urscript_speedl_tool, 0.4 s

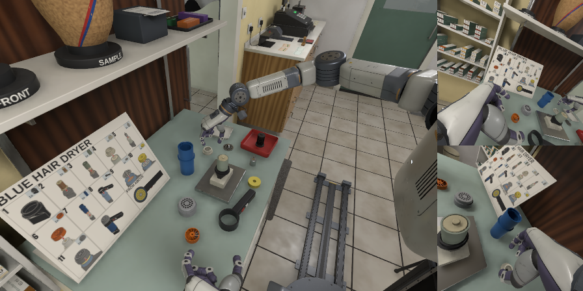R -10 585 721, 0 100 -1, -97 0 -24, 32, tips 15 15 124, 15 79 125, 6 44 75, -10 40 66, -22 39 60. L 4 456 200, 9 50 86, 99 0 -10, 52, tips 15 -1 124, 15 -92 125, 6 -43 75, -10 -40 66, -22 -39 59. Base. Camera 688, 2 64 77, 100 -3 0

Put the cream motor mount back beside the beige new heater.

speedl(in_tool([-0.107, 0.008, 0.102, 0.01, -0.01, 0.00]), a=5) # right
rq_move(171) # right
set_thumb([0.000, 0.000, 0.000]) # right
set_index([0.000, 0.000, 0.000]) # right
set_middle([0.000, 0.000, 0.000]) # right
set_ring([0.000, 0.000, 0.000]) # right
set_little([0.000, 0.000, 0.000]) # right
speedl(in_tool([0.000, 0.000, 0.000, 0.00, 0.00, 0.00]), a=5) # left
rq_move(116) # left
set_thumb([0.000, 0.000, 0.000]) # left
set_index([0.000, 0.000, 0.000]) # left
set_middle([0.000, 0.000, 0.000]) # left
set_ring([0.000, 0.000, 0.000]) # left
set_little([0.000, 0.000, 0.000]) # left
set_base([0.000, 0.000, 0.000])
